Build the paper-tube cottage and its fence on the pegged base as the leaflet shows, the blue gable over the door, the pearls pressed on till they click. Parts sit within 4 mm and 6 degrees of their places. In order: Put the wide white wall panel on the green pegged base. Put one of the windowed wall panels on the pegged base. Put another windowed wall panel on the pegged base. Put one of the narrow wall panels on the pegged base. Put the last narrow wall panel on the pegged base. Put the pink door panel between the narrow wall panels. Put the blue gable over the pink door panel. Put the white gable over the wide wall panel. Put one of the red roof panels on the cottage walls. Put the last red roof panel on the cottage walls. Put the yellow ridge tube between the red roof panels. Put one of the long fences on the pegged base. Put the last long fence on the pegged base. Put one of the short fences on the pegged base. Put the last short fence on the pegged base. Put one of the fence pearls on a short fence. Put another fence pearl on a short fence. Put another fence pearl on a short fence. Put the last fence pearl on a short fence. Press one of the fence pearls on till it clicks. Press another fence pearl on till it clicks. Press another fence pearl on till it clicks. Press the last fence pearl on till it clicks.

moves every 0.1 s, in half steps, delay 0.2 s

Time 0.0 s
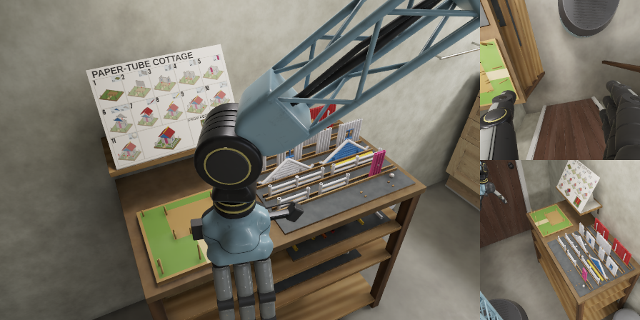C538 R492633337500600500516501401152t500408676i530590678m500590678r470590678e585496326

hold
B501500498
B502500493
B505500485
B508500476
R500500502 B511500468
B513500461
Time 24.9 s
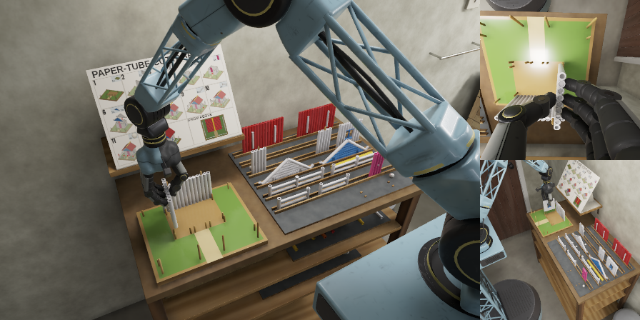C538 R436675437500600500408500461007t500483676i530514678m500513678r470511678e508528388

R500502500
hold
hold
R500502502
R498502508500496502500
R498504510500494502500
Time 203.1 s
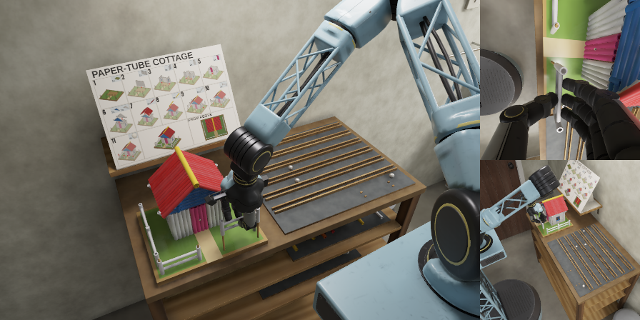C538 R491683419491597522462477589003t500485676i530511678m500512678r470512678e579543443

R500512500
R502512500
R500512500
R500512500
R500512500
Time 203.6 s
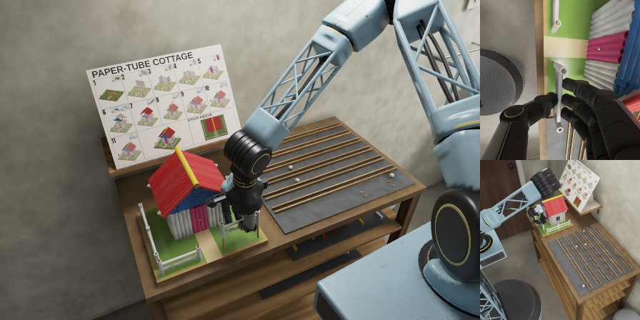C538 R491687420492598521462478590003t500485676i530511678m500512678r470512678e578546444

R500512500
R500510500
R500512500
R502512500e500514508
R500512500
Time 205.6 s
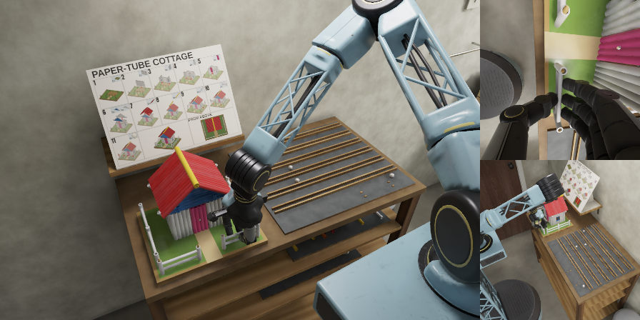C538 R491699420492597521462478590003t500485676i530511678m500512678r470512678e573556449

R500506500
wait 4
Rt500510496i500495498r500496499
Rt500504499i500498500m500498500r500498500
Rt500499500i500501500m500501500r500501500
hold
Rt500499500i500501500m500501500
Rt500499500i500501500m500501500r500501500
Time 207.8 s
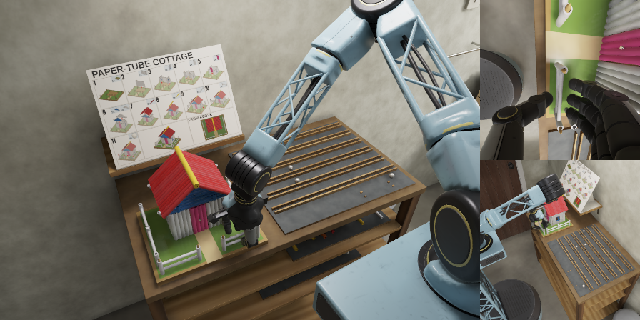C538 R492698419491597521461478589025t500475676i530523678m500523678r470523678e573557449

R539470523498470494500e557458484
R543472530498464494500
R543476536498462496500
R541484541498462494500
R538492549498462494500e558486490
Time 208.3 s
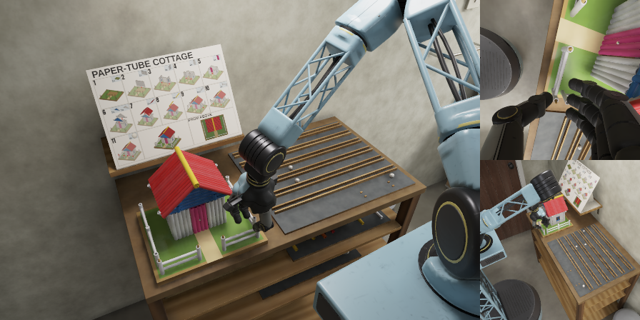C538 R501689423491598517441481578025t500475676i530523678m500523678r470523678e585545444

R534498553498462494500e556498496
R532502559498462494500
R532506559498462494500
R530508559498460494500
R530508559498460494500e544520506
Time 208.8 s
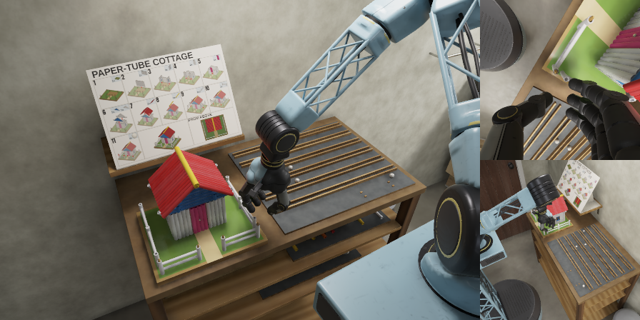C538 R510688436491599512417486554025t500475676i530523678m500523678r470523678e600542442

R530506561500462494500e544526508
R530508561500462494500e542524507
R530508561498462494500e538524507
R530508557498462494500e534524507
R526506549500468496500e528520505
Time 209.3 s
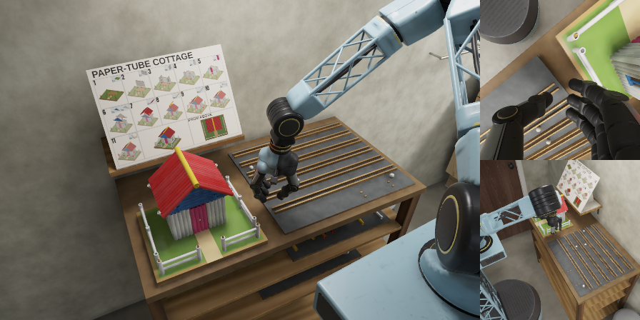C538 R518690451493599507403492523025t500475676i530523678m500523678r470523678e611546443

R517504535500476498500e520516503
R509502520500488498500e510508502
Re502502500
hold
hold
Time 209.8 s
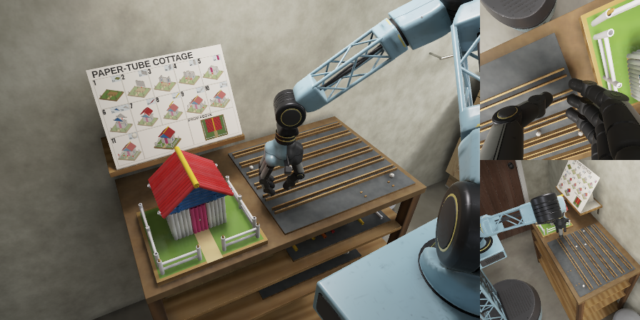C538 R523691461495600504400495503025t500475676i530523678m500523678r470523678e617551444

hold
Rt500492503i500513503m500508503r500513504
Rt500471507i500536506m500529506r500540506
Rt500450505i500579492m500552504r500569497
Rt500445498i500585478m500553498r500578482
Rt500458495i500562475m500541494r500556480
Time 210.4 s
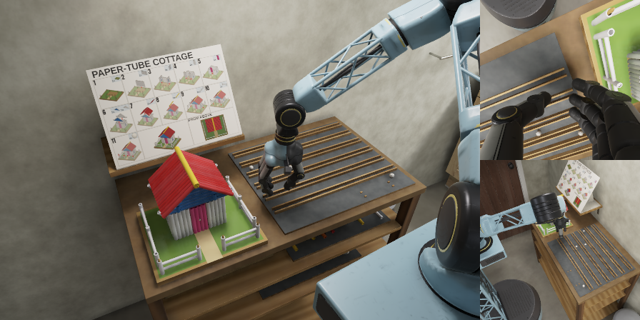C538 R523691460495600505400495503042t500467679i530536682m500532681r470537683e617551444

Rt500476494r500530485
Rt500485495i500511491r500516489
Rt500492497i500506495r500511491
Rt500499498m500502498
Rt500498497m500495501
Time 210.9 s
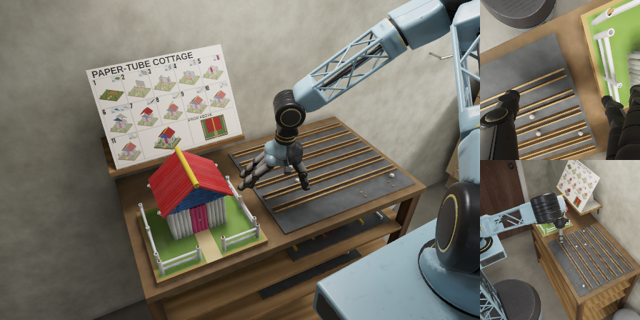C538 R523691460495600505400495503152t500412678i530621660m500589679r470617664e617551444

Rt500517506m500480506
Rt500528508
Rt500529508m500480505
Rm500480503
Rt500513501m500480502
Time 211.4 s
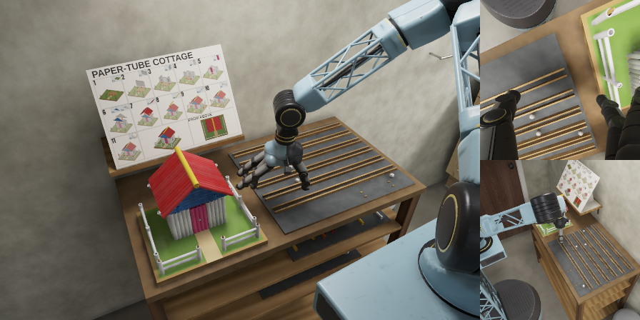C538 R523691460495600505400495503133t500420680i530625657m500576683r470624657e617551444

Rt500510500m500480501
Rt500510500m500484500
Rt500510499m500488499
Rt500512498m500491498
Rt500512497m500493498
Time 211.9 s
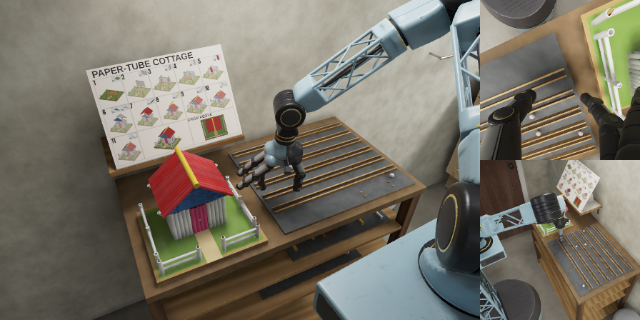C538 R523691460495600505400495503080t500444684i530625657m500547686r470624657e617551444

Rt500512497m500494498
R502500502500498500500t500526493m500479494
R515508521500490498500t500520494m500484494
R530516545500480498500t500511496m500492496
R547526570498470496500t500501498e538540511
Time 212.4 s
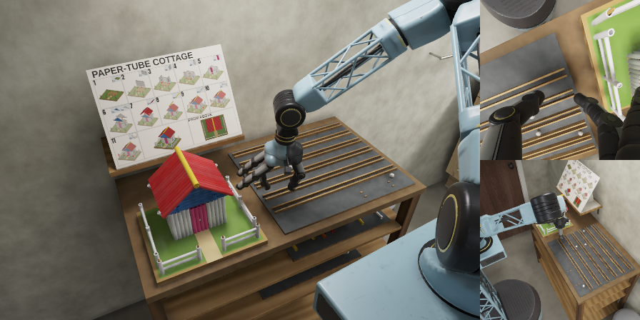C538 R523691460495600505400495503054t500459681i530625657m500536683r470624657e617551444

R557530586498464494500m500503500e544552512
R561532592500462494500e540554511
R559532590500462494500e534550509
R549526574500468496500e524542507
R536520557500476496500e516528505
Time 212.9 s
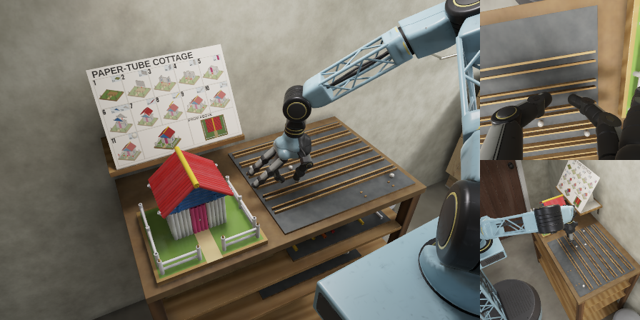C538 R534697478498600502403499477029t500473676i530625657m500525678r470624657e626561446

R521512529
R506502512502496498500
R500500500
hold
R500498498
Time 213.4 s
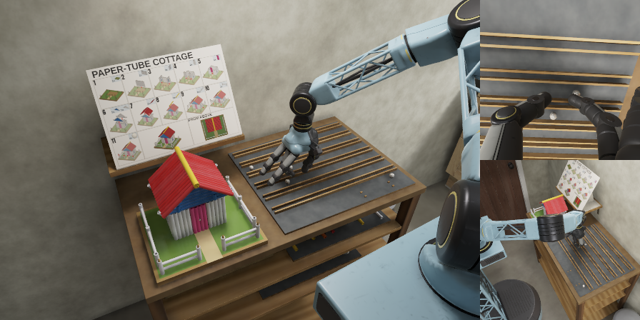C538 R543701490500600501408501460029t500473676i530625657m500525678r470624657e629568448

R502480494
R505458486
R509432478e523454473
R509420474498498500500e527450469
R509430476e523456471
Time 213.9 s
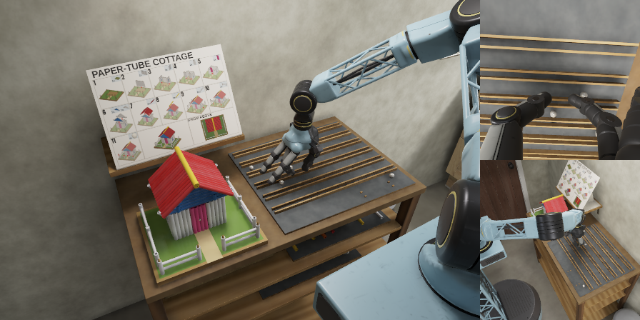C538 R543697488501600501408501460029t500473676i530625657m500525678r470624657e630565446

R505448482
R502472490
hold
hold
hold
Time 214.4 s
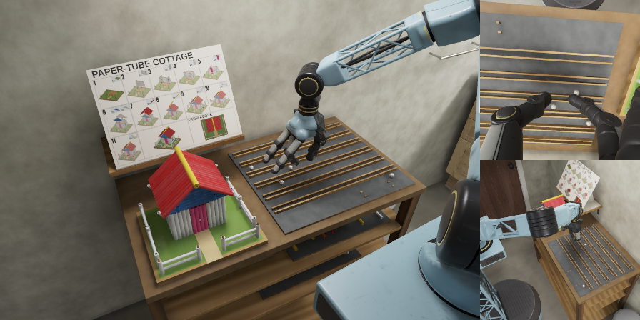C538 R545682483500600501409501459029t500473676i530625657m500525678r470624657e634555440

R480522503500502500500
R460546507500504500500
R438572510498506500500e446552544
R430578510500508500500e442562546
R440568508500506500500
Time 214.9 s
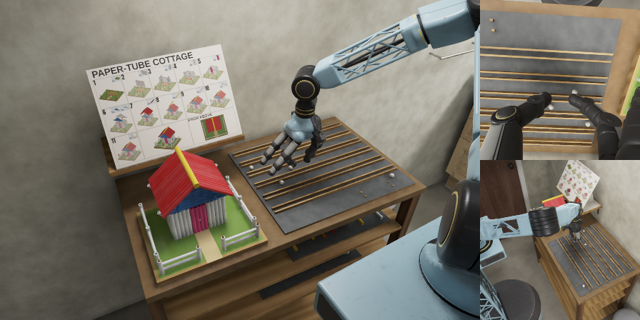C538 R541687484501600500408501461029t500473676i530625657m500525678r470624657e630557443

R454550508502504502500
R476526505
hold
R500500500500500500500
hold
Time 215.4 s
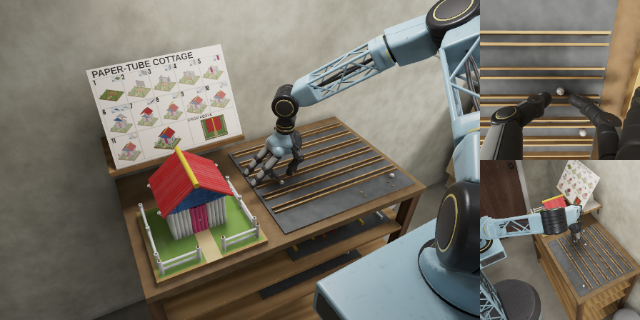C538 R528701486500600500406500465029t500473676i530625657m500525678r470624657e618569451

hold
R500514498
R502526498
R500534498
R500528500e498520506
R500524498e500520506
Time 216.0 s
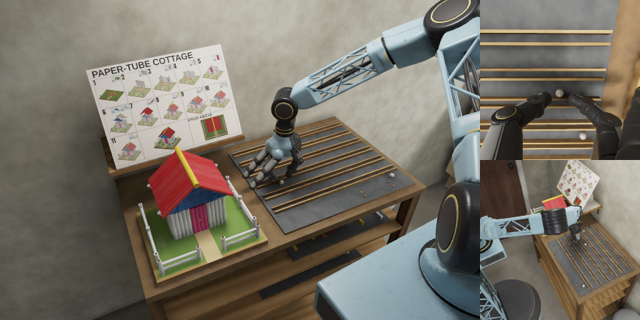C538 R528704486500600500406500465029t500473676i530625657m500525678r470624657e618571452

R500520498
R500512500
hold
hold
Rt500502500m500497500
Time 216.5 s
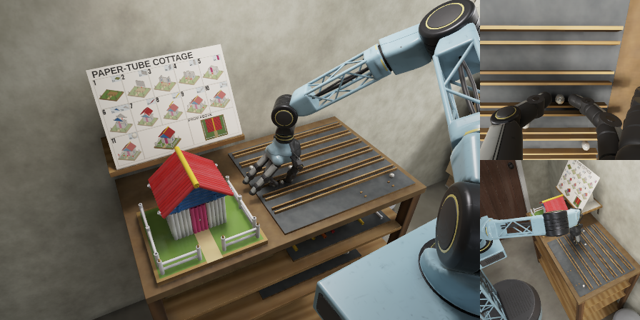C538 R528709486500600500406500465029t500473676i530625657m500525678r470624657e617574453

R500502500t500506500m500494500
Rt500509500m500491500
Rt500505500m500495500
Rt500506500m500494500
Rt500506500
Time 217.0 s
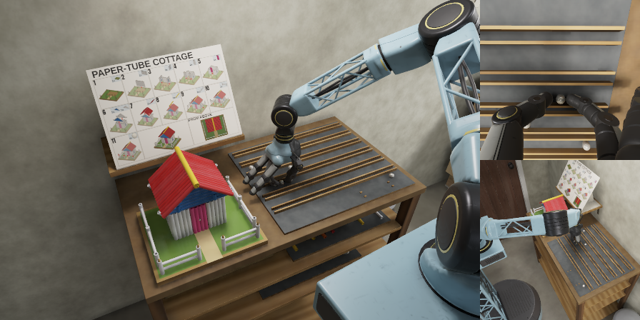C538 R529709486501600500406501465022t500475676i530625657m500520678r470624657e617574453

Rt500504499i500499501m500496499r500499501
Rt500507498i500497503m500492497r500495504
Rt500509496i500492507m500488495r500493506
R498500496i500491508r500492506
R498482490t500510497i500491507r500492506
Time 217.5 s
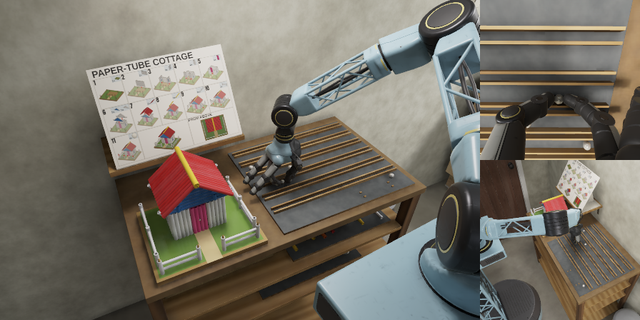C538 R529709486501600500406501465013t500479677i530624658m500515678r470623658e617574453

R499462480t500509497i500491507r500492506
R498450452i500492505r500492505e511456484
R497452420500498500500t500506498i500493505m500493497r500492505e511450480
R494454400t500504499i500498501m500496499r500492505e507444478
R494452394500498500500i500499500r500494504e503440476
